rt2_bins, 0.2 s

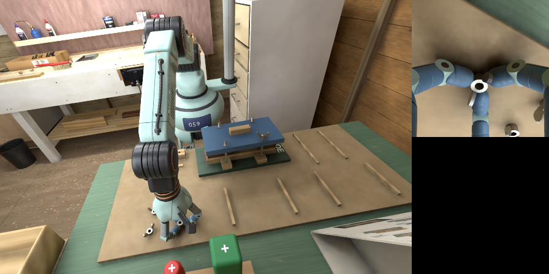R 624 -101 12, 0 0 -100, -4 -100 0, 16, tips 0 -17 133, 14 8 133, -14 8 133. Base. Camera 918 -15 522, -79 4 -61, 14 98 -11

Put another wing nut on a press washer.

0 128 128 128 128 128 128 235 128 127 128 126 126 128 128 127 128 128 128 128
